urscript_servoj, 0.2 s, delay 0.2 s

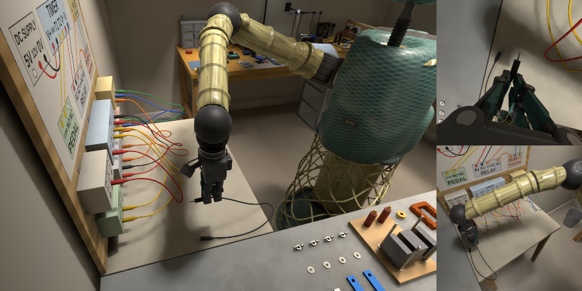R joints 119 26 56 85 -62 -73 73, 842 -102 134, 1 0 -100, -43 -90 -1, 10. Torso joints 572. Base. Camera 1171 255 676, -56 -57 -61, -73 69 3
servoj([2.0765, 0.4524, 0.9700, 1.4905, -1.0746, -1.2766, 1.2730])
rq_move(232)
set_torso([0.572])
set_base([0.000, 0.000, 0.0000])

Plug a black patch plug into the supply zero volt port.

servoj([2.1388, 0.4823, 0.9941, 1.3487, -1.0264, -1.4296, 1.1380])
rq_move(255)
set_base([0.000, 0.000, -0.0001])
